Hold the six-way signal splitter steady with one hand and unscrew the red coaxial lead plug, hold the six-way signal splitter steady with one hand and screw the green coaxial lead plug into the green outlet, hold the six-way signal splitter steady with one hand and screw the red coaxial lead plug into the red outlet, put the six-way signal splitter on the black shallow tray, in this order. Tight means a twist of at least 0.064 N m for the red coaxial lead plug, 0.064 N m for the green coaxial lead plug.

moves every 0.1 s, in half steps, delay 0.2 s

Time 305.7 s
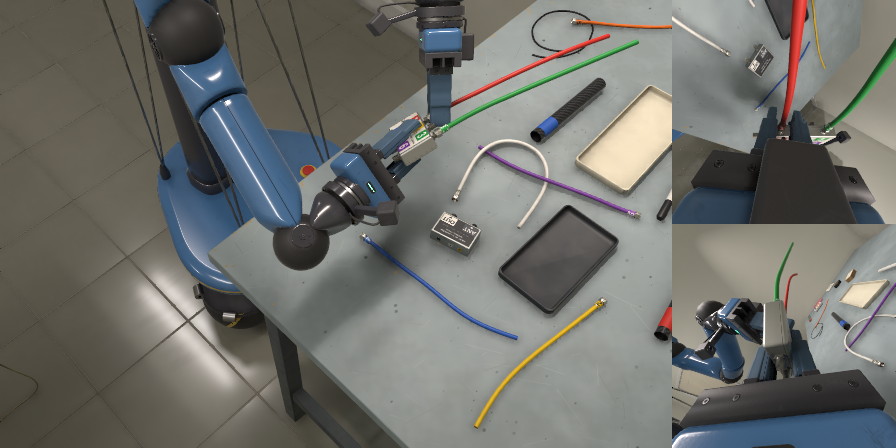C556 R525678410570485569554575461024e445649429 L533681416503584447503447416021e499656522

L495498511542480516500
L497496507518492505500
hold
hold
hold
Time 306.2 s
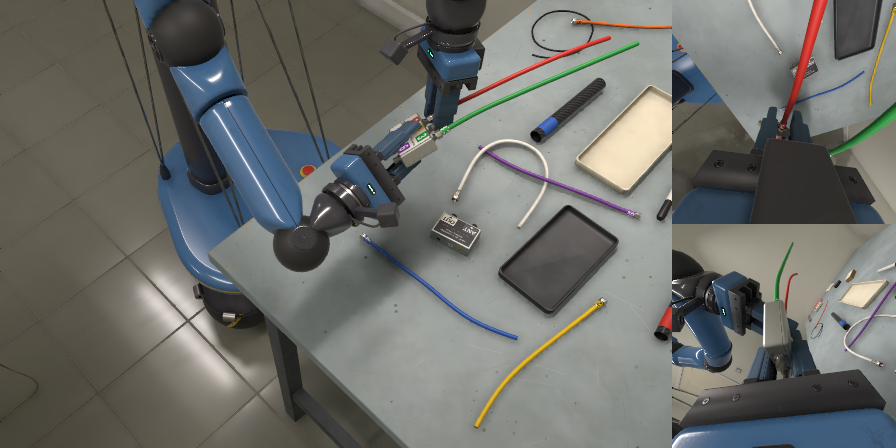C556 R525678410570485569554575461024e445649429 L532681418498599486528487405021e506641500

L500500500
L500500500498500501479
hold
L499500503500500500500
hold
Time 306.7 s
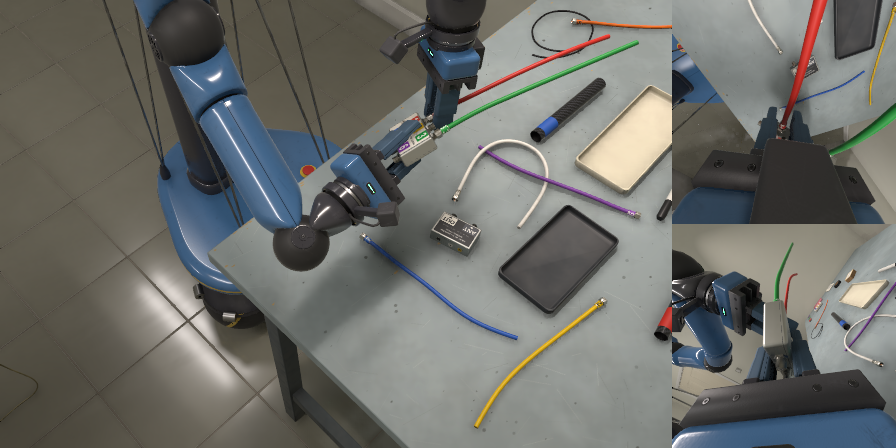C556 R525678410570485569554575461024e445649429 L532681418498599485528486405021e506641500

hold
L500498500
hold
L500500500488508496500
L500502500466518489500
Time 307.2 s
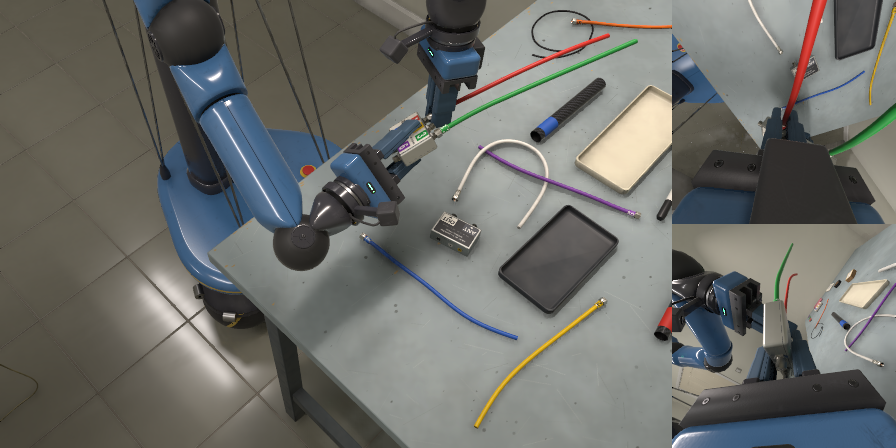C556 R525678410570485569554575461024e445649429 L532681419498599485528486405010e506641500

L500502500444530480500
L501500497424540471500
L499496496418544470500
L498494494424540471500
L498496494431536471500
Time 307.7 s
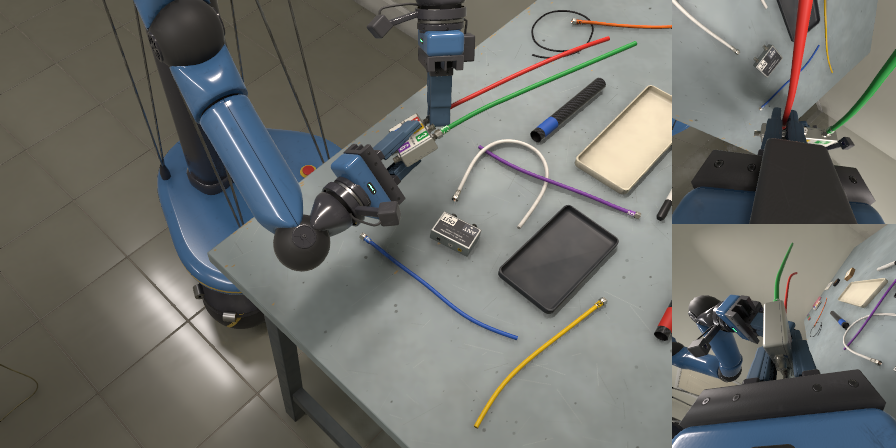C556 R525678411570487570553575461024e445649429 L532681417503574433493433426010e498658526

L498496494441530476500
L499498496452526481500
L499498498455524482500
L497498499456522484500
L497496499457522483500
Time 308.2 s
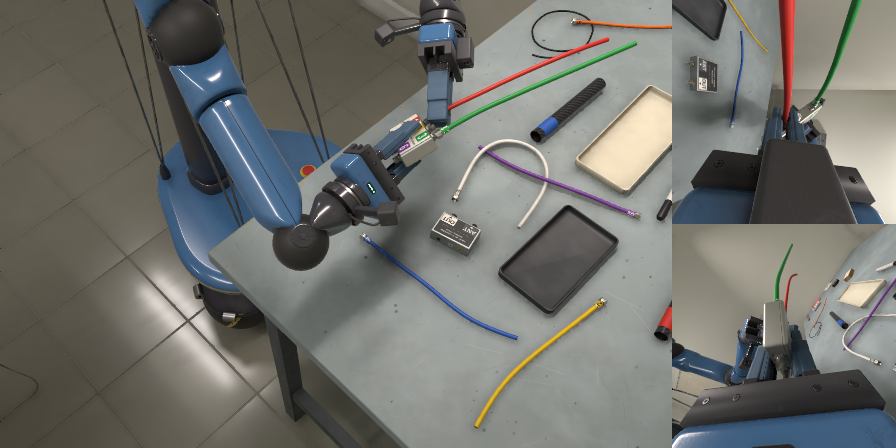C556 R525678410571487569553575460024e445650429 L532679415491532406464411473010e495662538

L497496499457522483500
L497496499456522484500
L497496499456522484500
L497494499458522484500
L496492501460520483500
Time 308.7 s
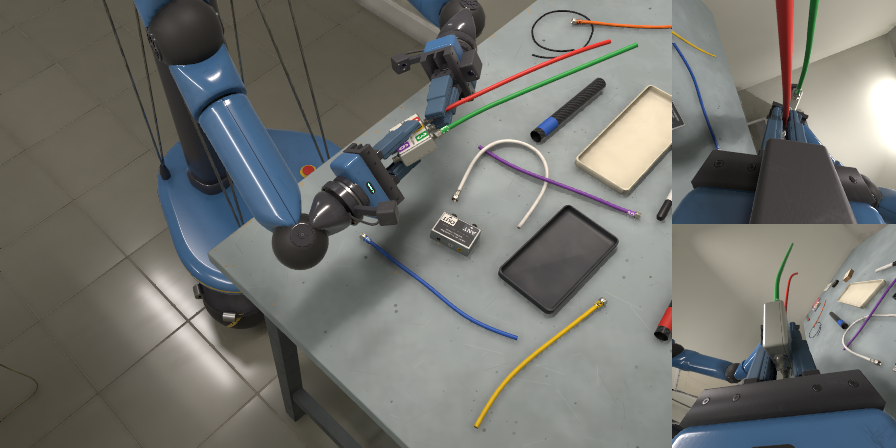C556 R525678410571487569553575460024e445650429 L531678415472493404450416520010e500661535

L495492503471514488500
hold
L498496501497502499500
hold
L498498501
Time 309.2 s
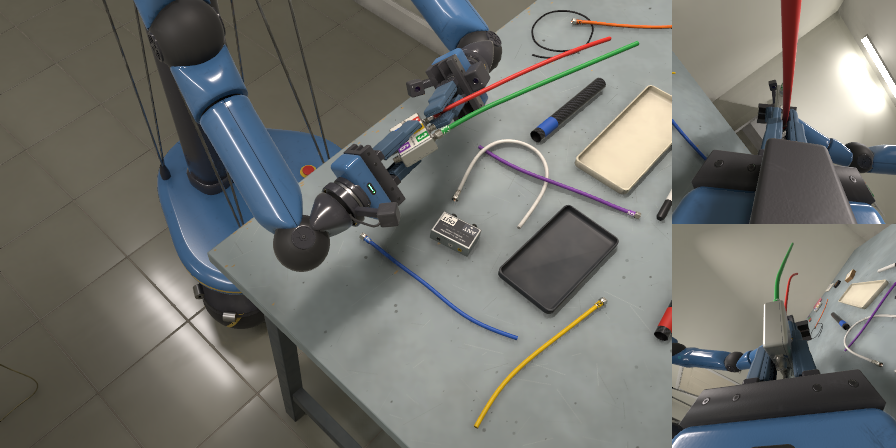C556 R525678410570485569554575461024e445649429 L531677415459474413446430546010e511653522

hold
L500500500500500500511
hold
hold
L498498501
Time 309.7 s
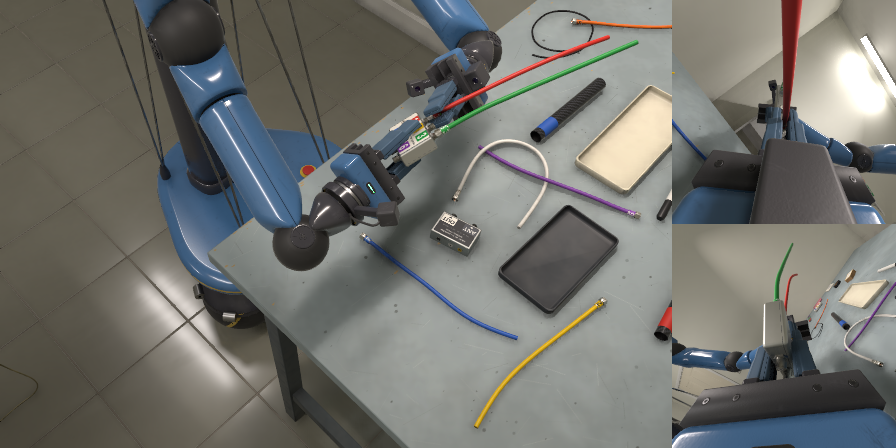C556 R525678410571485569554575461024e445649429 L531677416459474413446430547010e512653522

hold
hold
hold
L500500500509496503500
L501502497525488510500
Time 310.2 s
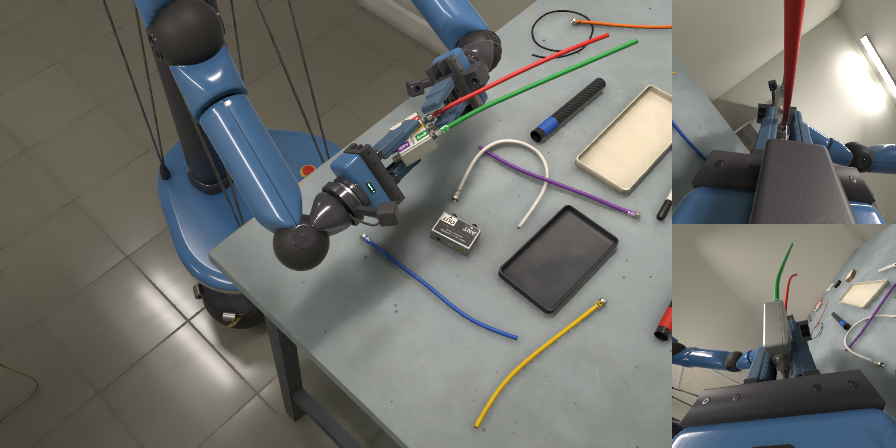C556 R525678410570485569554575461024e445649429 L531676416459474413446430547021e511653522

L500504500535482513500
L501502502538480514500
L501502502542478516500
L503504501544476516500
L503504501544476516500
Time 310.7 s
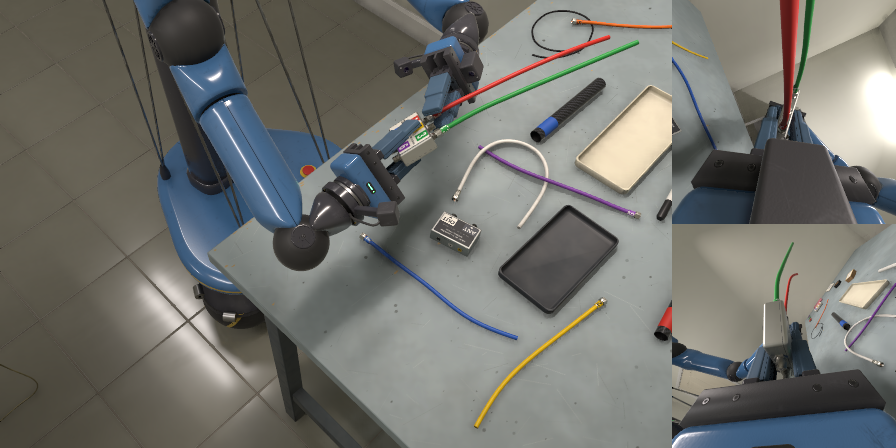C556 R525678410570485569554575461024e445649429 L531677415473497404450415517021e502660533

L503504501544476516500
L503506501545476518500
L503504501545476518500
L503506501547476517500
L502508503556472520500
